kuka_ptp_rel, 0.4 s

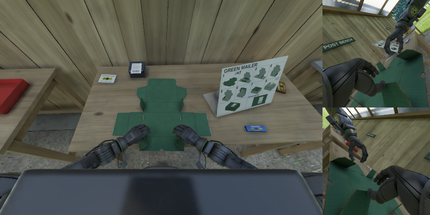R joints -21 51 -35 127 8 -4 15, 311 -85 900, 38 45 -81, 53 62 59, 25, tips 21 28 102, 18 66 105, 3 66 105, -10 66 102, -23 68 92. L joints -18 52 -39 127 -10 -5 35, 312 79 899, 37 -45 -81, -52 62 -59, 25, tips 21 -28 101, 18 -66 105, 3 -66 105, -10 -67 102, -23 -68 92. Torso joints 817. Base. Head 0 58. Camera 120 0 1473, 53 0 -85, 0 -100 0

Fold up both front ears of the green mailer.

R: PTP_REL {A1 2.04, A2 -4.28, A3 -3.21, A4 -6.48, A5 -1.41, A6 2.70, A7 -1.56}
R: GRIP(42.8)
R: SET_thumb({thumb_x -5.3, thumb_y -9.0, thumb_z 0.1})
L: PTP_REL {A1 1.03, A2 -4.94, A3 -1.91, A4 -6.38, A5 -1.47, A6 2.62, A7 -1.89}
L: GRIP(41.7)
L: SET_thumb({thumb_x -5.4, thumb_y 9.6, thumb_z 1.6})
